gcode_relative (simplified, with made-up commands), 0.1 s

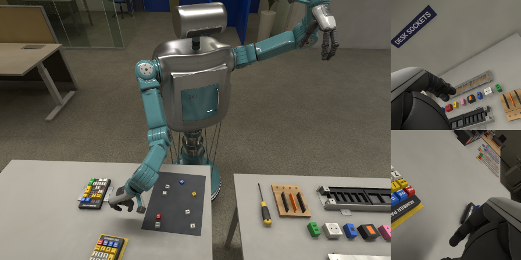R 499 -453 66, 0 -1 -100, -39 -92 1, 11, tips 15 29 125, 15 65 125, 6 44 72. L 397 320 530, 0 0 -100, -100 0 0, 96, tips 15 12 123, 21 -106 124, 4 -106 125. Base. Camera 939 -332 819, -69 26 -68, 35 94 0

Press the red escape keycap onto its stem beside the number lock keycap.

T1 G91 G1 X9.4 Y23.8 Z-3.3 A0.0 B0.0 C0.0 S10.5
